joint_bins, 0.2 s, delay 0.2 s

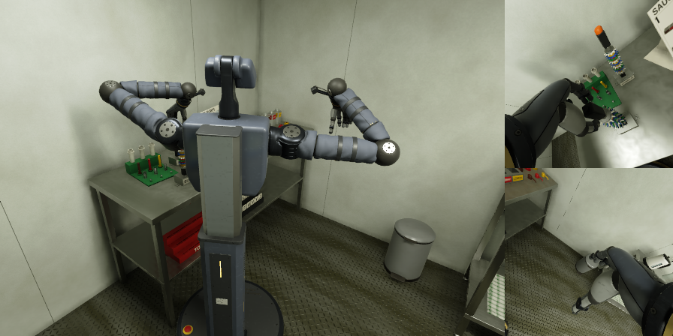R joints 114 99 -69 134 -96 107 -123, 331 -430 1179, 0 0 -100, 87 -50 0, 96, tips 15 -12 123, 21 106 124, 4 106 125, -13 107 122, -28 104 102. L joints 139 62 -121 133 83 -105 119, 409 318 1116, 0 0 -100, -52 -85 0, 42, tips 15 -18 124, 24 -75 125, 7 -76 125, -10 -40 66, -22 -39 59. Torso joints 704. Base. Camera -953 -187 1613, 88 9 -46, 11 -99 2

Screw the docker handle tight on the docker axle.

128 128 129 129 129 129 129 255 128 128 128 128 128 128 128 128 128 128 128 128 128 128 128 128 129 128 128 128 128 128 57 128 120 128 128 137 128 128 136 128 128 128 128 128 128 128 128 128 128 128
